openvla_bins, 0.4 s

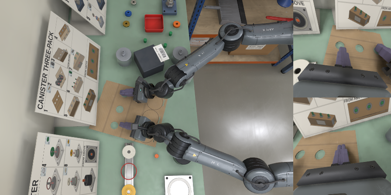R -110 -22 993, -89 4 45, 12 -94 32, 0. L -103 123 928, -81 -6 59, 29 -90 31, 0. Base. Camera 954, 3 -32 -95

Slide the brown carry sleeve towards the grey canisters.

126 128 128 128 128 128 14 128 128 128 128 128 128 0 128 128 128
